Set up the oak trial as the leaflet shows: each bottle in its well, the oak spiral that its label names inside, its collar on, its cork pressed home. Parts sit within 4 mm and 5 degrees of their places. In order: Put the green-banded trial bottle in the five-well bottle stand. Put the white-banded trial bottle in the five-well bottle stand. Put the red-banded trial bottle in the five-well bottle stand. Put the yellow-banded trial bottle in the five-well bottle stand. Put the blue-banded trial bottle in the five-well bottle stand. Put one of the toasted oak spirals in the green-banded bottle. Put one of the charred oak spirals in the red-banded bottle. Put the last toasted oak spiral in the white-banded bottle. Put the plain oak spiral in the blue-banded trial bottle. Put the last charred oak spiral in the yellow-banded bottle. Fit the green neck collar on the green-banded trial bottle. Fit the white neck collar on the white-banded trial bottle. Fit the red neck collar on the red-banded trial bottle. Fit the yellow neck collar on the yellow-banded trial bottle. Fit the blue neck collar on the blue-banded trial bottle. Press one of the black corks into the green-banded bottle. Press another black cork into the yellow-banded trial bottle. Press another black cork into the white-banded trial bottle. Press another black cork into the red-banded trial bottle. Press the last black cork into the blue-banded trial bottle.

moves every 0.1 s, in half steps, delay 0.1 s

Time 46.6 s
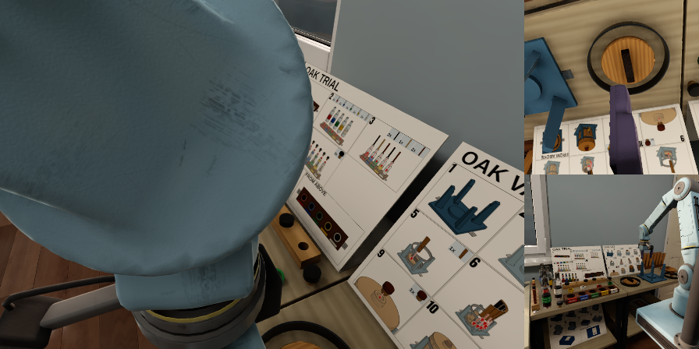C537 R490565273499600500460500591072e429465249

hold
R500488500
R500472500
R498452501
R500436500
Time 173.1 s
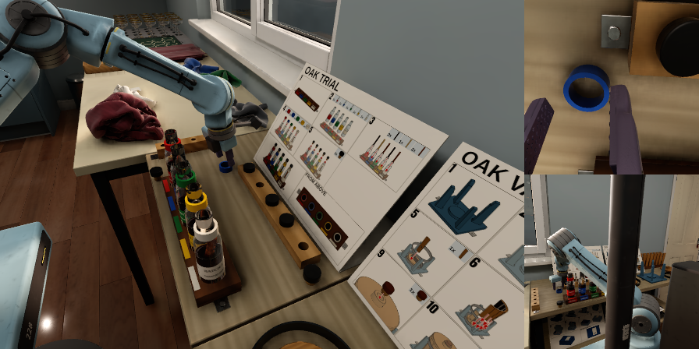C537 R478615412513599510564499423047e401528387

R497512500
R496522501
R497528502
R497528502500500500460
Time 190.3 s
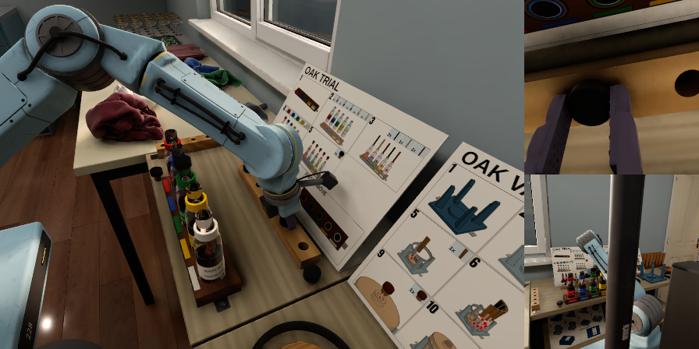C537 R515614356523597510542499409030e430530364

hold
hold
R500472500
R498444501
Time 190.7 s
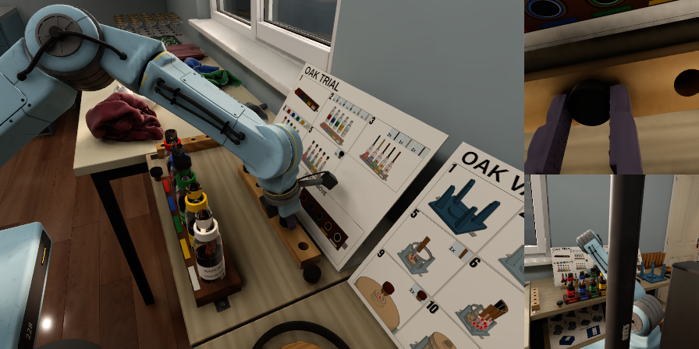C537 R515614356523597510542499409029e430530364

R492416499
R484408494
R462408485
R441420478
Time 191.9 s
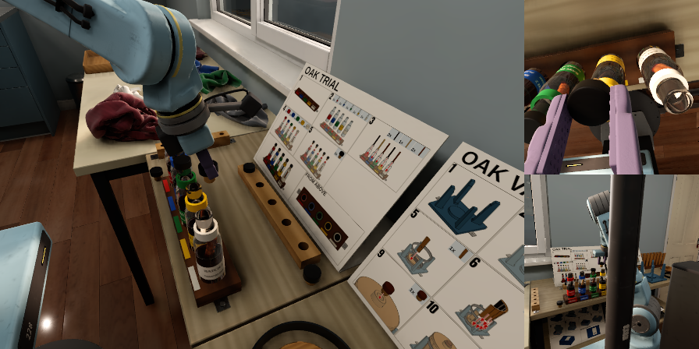C537 R476570342524597510543499409029e388492346

R477502492
R493502497
hold
hold
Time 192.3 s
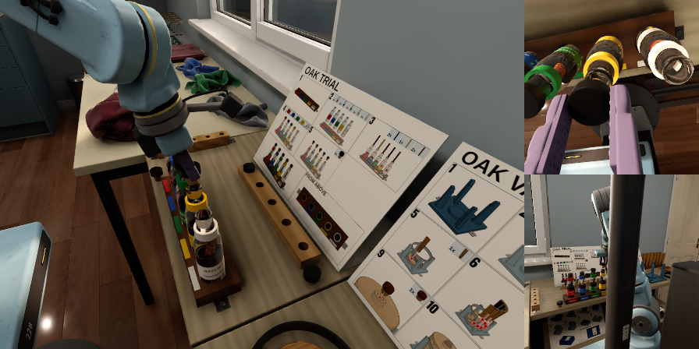C537 R473571341523597510542499409029e386491345

hold
R500502500
R502506499
R502510499499500498500
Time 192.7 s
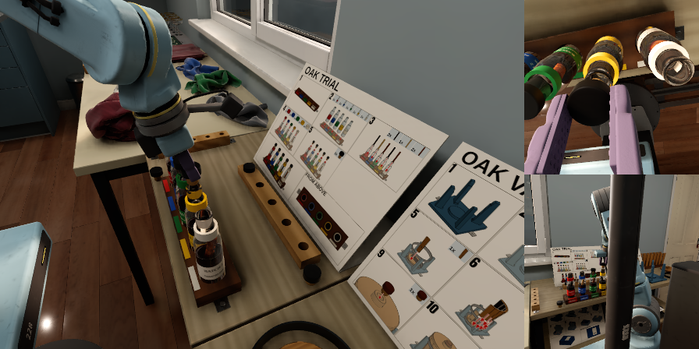C537 R473571341523597510542499409029e386491345

R500512500
R498512501
R500510500
R500510500
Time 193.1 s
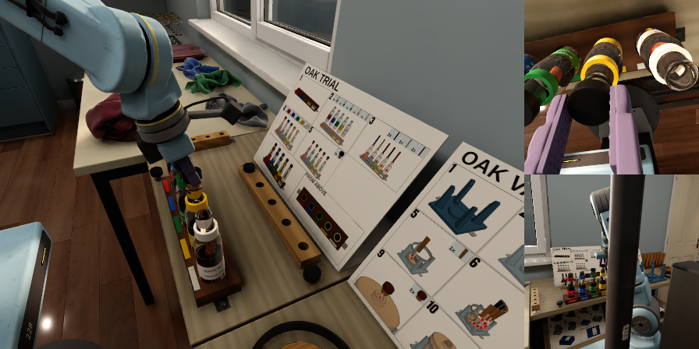C537 R473574341524597509542498409029e386491346

R500512500
R500512500
R500512500
R500512500
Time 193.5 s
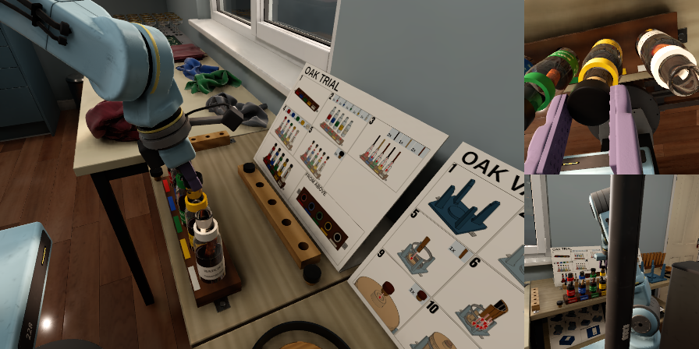C537 R473576341524597509542498409029e387492346

R500512500
R500510500
R500512500
R500516500
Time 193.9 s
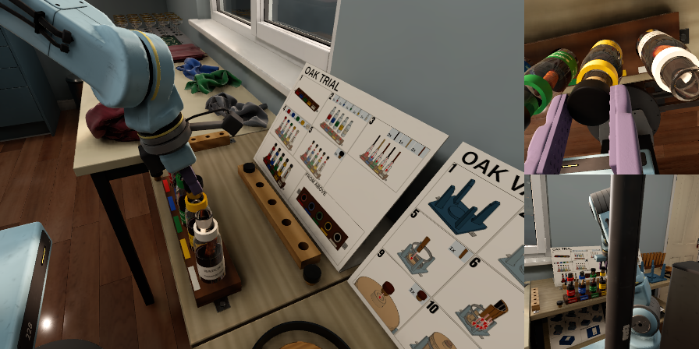C537 R473578341524597510542499409029e388492347

R500500500
hold
hold
hold
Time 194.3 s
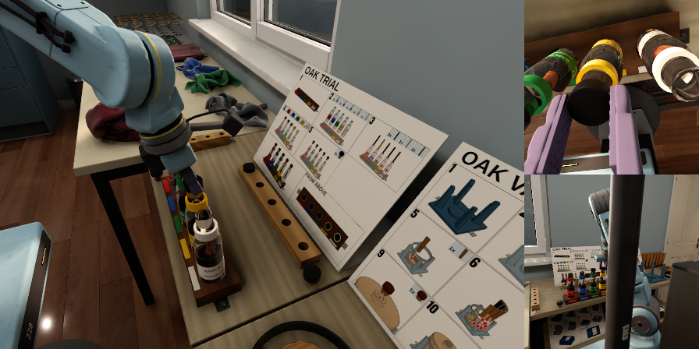C537 R473578341523597509542498409029e388492347

hold
hold
R500496500
R500492500
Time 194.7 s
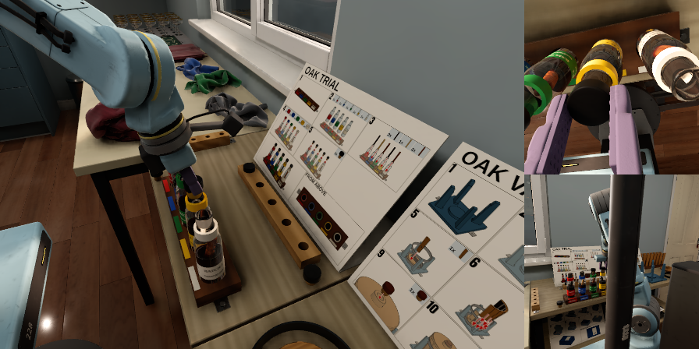C537 R473578341523597509542499409029e388492347

hold
hold
hold
R500500500
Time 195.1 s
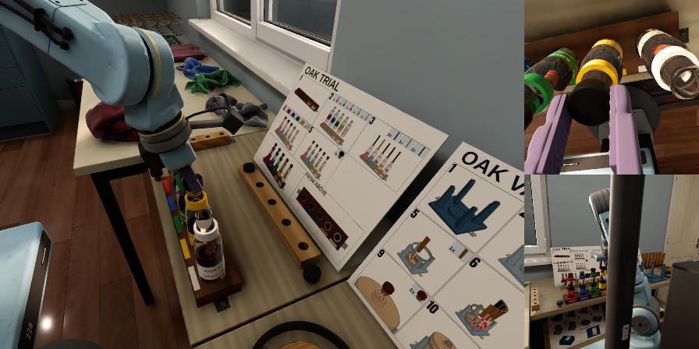C537 R473577341524597509542498409029e388492347

R500502500500500500512
hold
R500502500
hold
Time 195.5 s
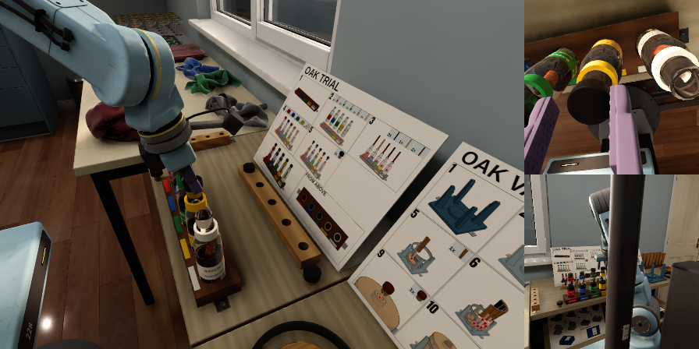C537 R473577341524597509542498409042e388492347

hold
R500500500
hold
hold
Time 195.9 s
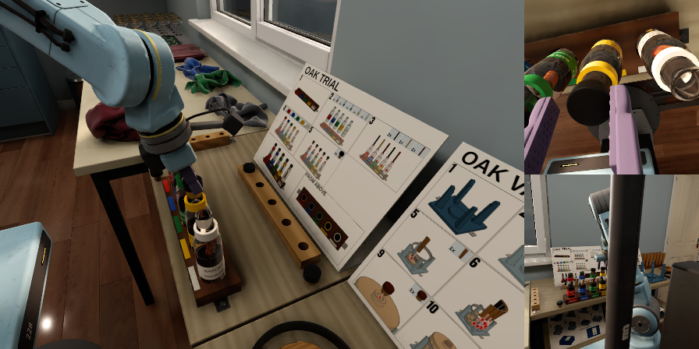C537 R473578341524597509542498409042e388492347

R500472497
R507448495500498500500
R528448488502492499500
R554470484502486499500
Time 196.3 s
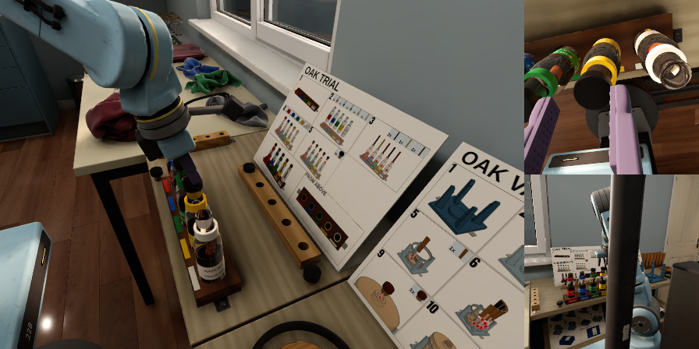C537 R474570340524597510544499410042e386491345

R569512480502482499500
R579548481500478497500
R581566479502478496500
R580568478502478496500
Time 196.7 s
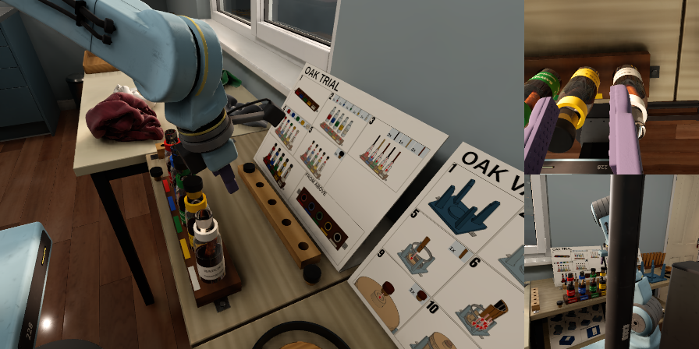C537 R490575336523596514556499417042e400496345

R580568478502478496500
R578568479503478498500
R580570478505476497500
R581570477505476497500
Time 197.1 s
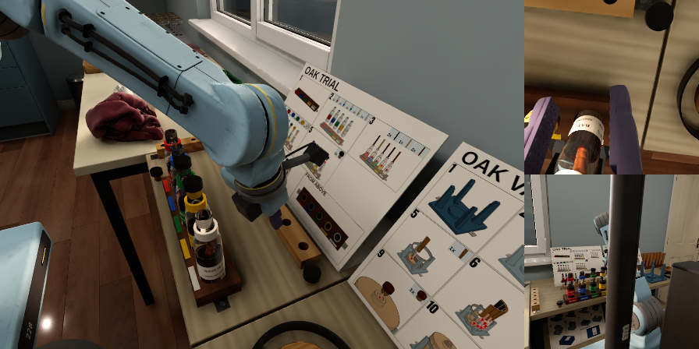C537 R507590331521596520569500428042e421507343

R580568478502478496500
R575566481502480496500
R558562486503484498500
R536552489502488499500
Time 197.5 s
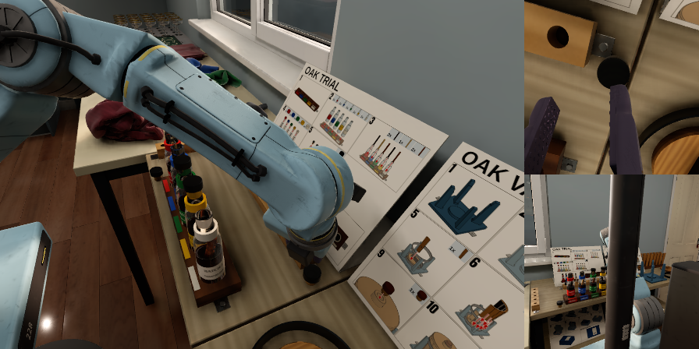C537 R525606326519595526580500441042e442526334

R517530496
hold
hold
hold
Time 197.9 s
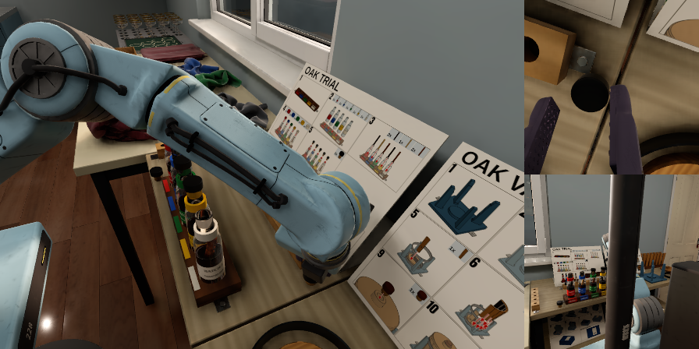C537 R527610326519595527582500443042e445529333

R497512502502500499500
R494524502
R496530501
R496528501500500500460
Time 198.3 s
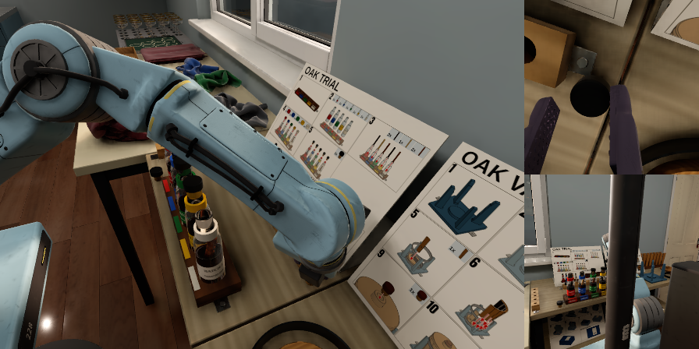C537 R526613326519594527582500443042e445530333

R497518502500500500460
R498506501500500500460
R498500501
hold
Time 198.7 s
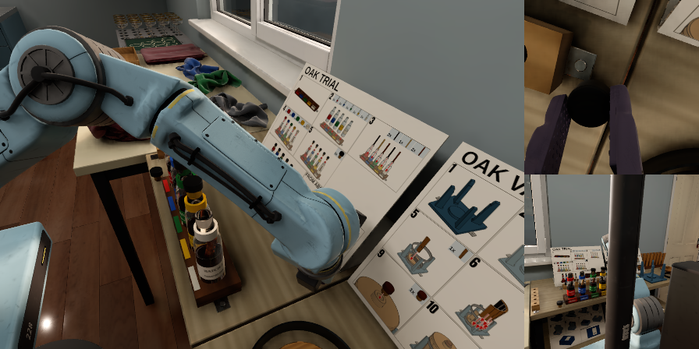C537 R526616326519594527582500443030e446531333

hold
hold
hold
R500472500
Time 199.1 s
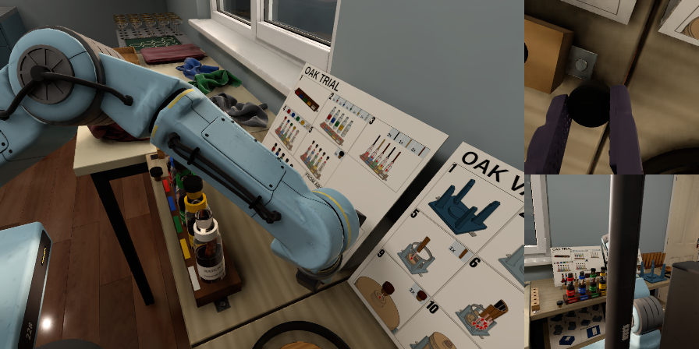C537 R525616326519594527582500443030e446531333

R500440500
R493414500500504500500
R483404500500506500500
R460406499500514500500
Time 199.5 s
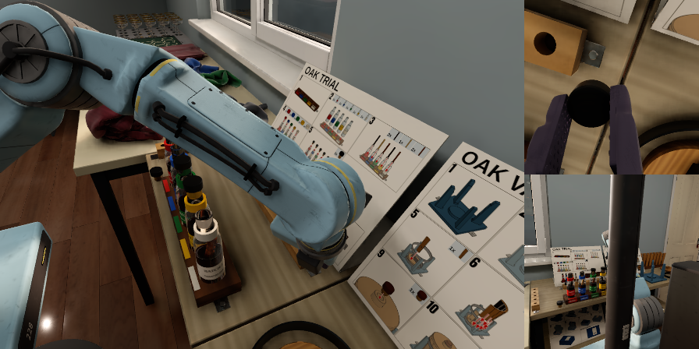C537 R524602326520594527581500441030e442525333

R437414498500522500500
R418430499500526500500
R408442499500528500500
R404448496498530501500
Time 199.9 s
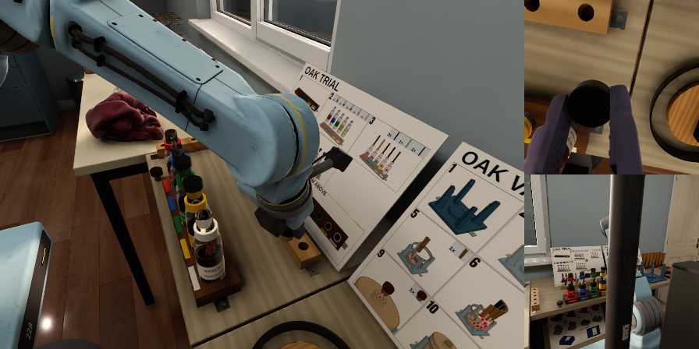C537 R510585326525594524570500429030e427510336

R404448496498532501500
R404448496500532500500
R407452497500532500500
R427474498500524503500
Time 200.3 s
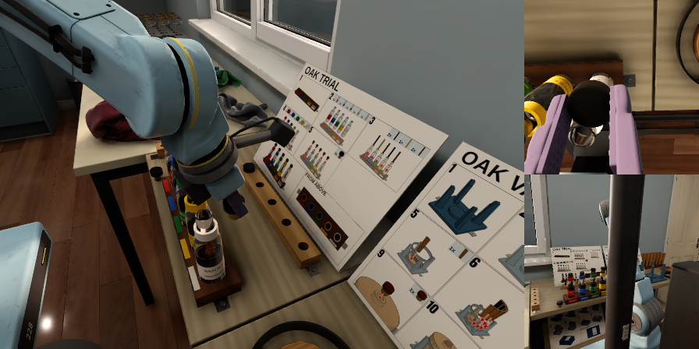C537 R487572325531594516549499413030e399493337

R448494500500518503500
R474502498
R490500500
hold
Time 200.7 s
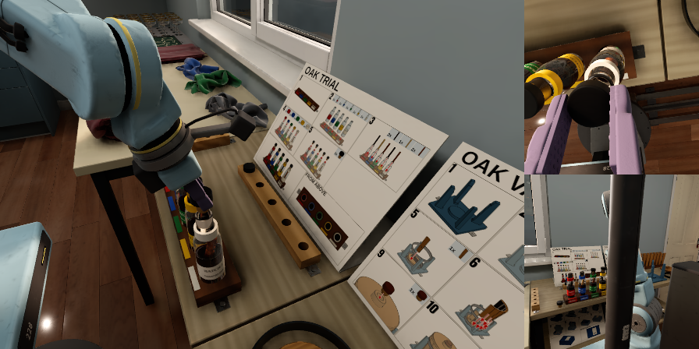C537 R480571325531594514542499409030e391490336

hold
hold
R500502500
R500504500
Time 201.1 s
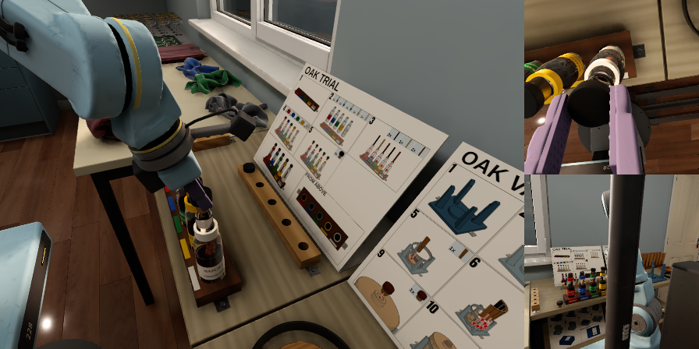C537 R480571325531594514542499409030e391490336

R502508499
R502510499
R500510500
R500510500
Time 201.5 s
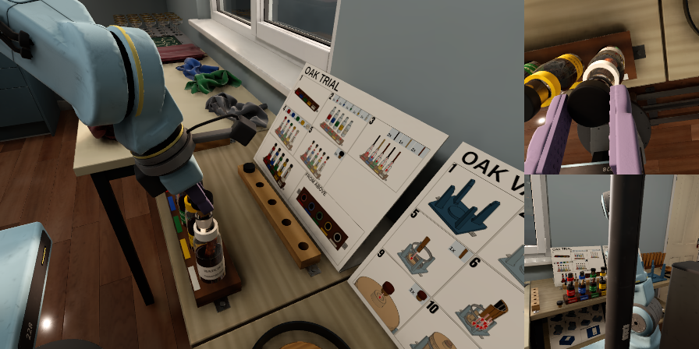C537 R480573325531594514542499409030e392490336

R500510500
R500512500
R500512500
R500512500
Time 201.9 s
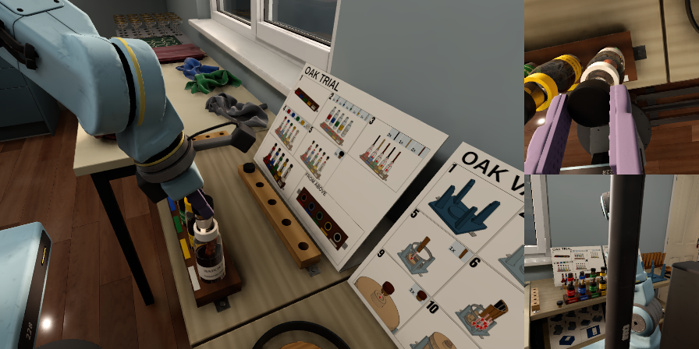C537 R480575325531594514542499409030e393491337

R500512500
R500510500
R500510500
R500512500
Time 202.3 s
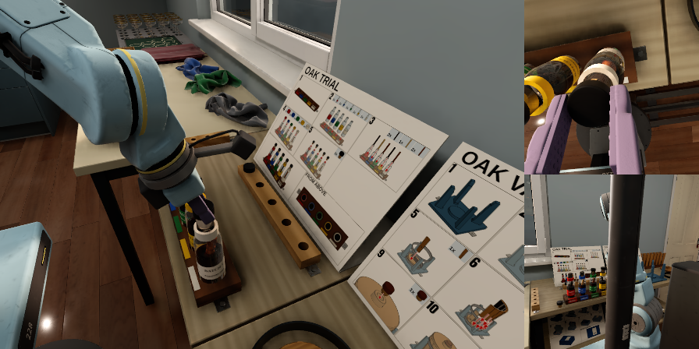C537 R480578325531594514542499409030e394491337

R500514500
R500500500500500500500
hold
hold
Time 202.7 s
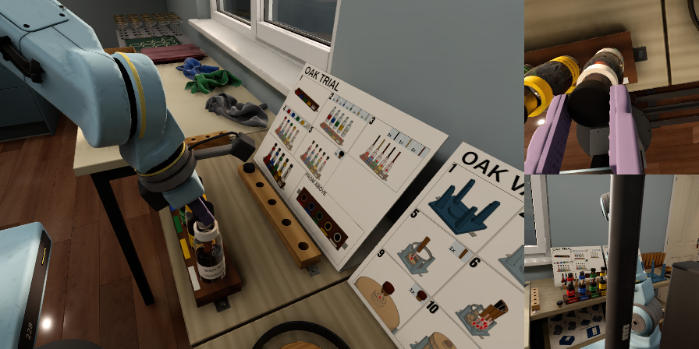C537 R480578325531594514542499409030e394491337

hold
hold
hold
R500498500498500501500
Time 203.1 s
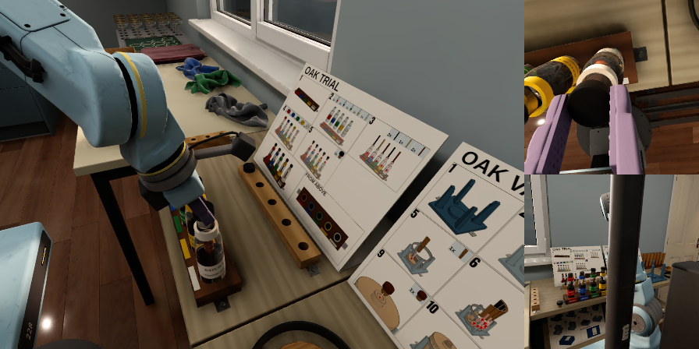C537 R480578325531594514542499409030e395491337

R500496500
R500492500
hold
hold
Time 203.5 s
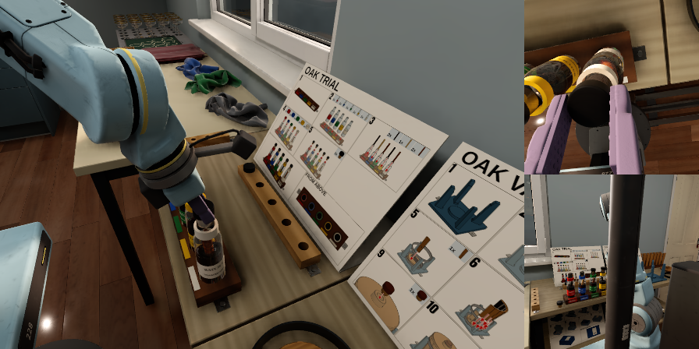C537 R480577325531594513542499409030e394491338

hold
hold
hold
R500502500
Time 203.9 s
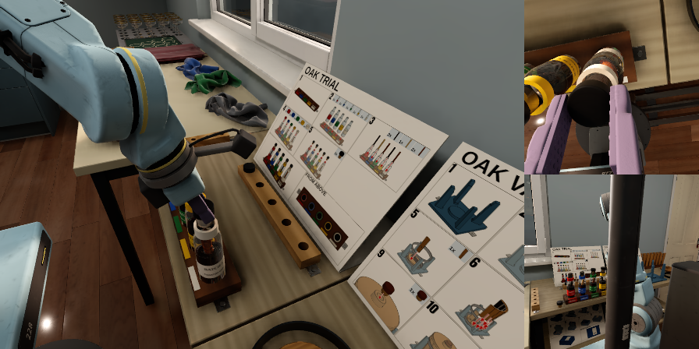C537 R480577325531594513542499409030e394491337

R500504500500500500511
hold
hold
hold
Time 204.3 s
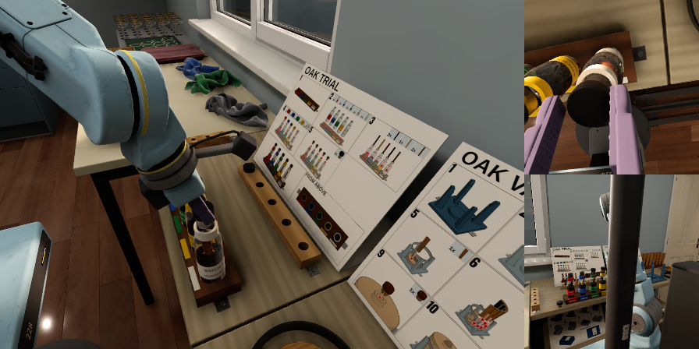C537 R480578325531594513542499409041e395491338

hold
hold
R500474497
R503448500
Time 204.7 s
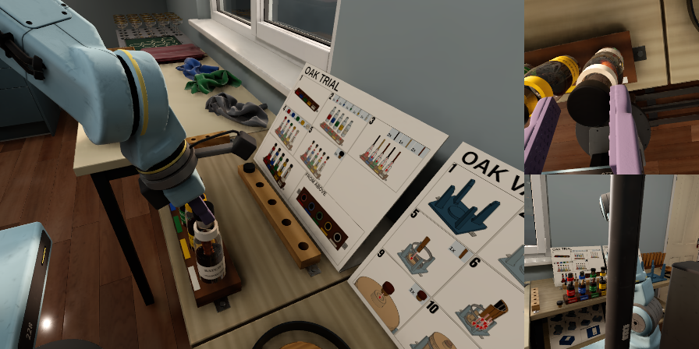C537 R480576325531594513542499409041e394491337

R506442523500498500500
R511452551500496500500
R513490574500494500500
R517530586500492500500
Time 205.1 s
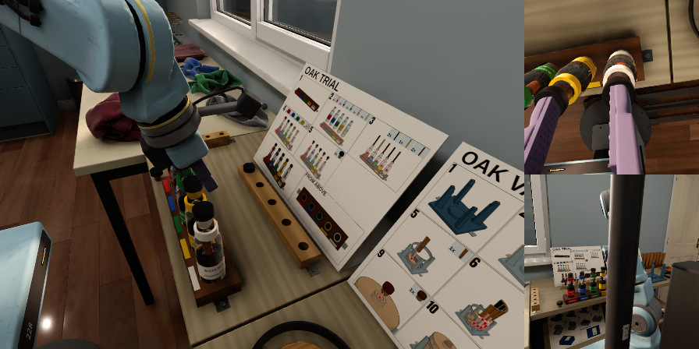C537 R482566332531594514544499410041e390490337

R519550592500492500500
R517552593499492498500
R516550592500490500500
R516550592502490499500
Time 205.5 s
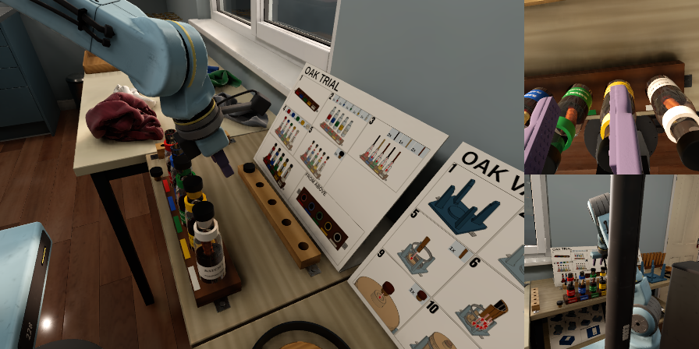C537 R485576352530594515550498413041e395495348

R517550591502492499500
R516548592500492500500
R517548591500490500500
R516550592502490499500
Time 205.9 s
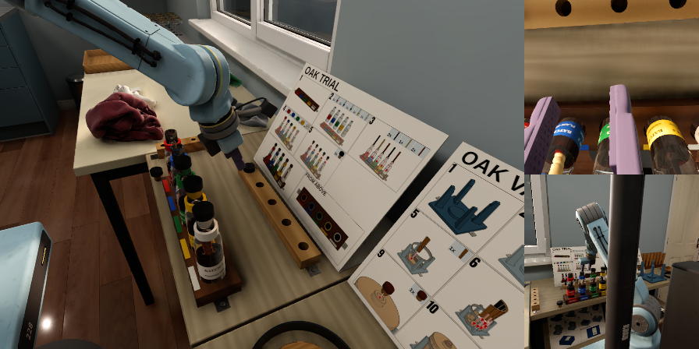C537 R489587372528594517555499417041e400503360

R517550591502492499500
R517550593500492500500
R516548592500490500500
R515550587500490500500
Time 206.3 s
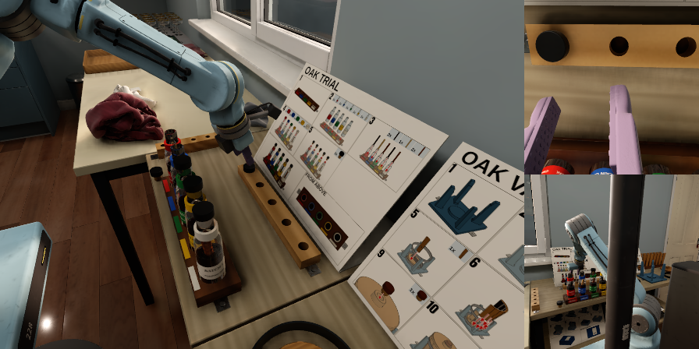C537 R493600394527594519561499421041e406516373

R511548564502494499500
R508540539502496499500
R503524518
hold
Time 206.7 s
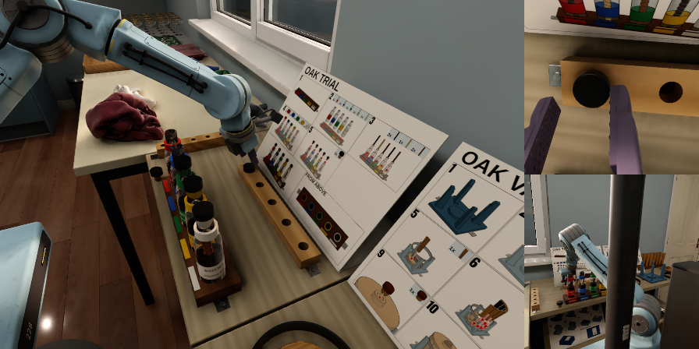C537 R495608404526594520564499423041e409524379

R500498500
hold
R500502500
R499512498
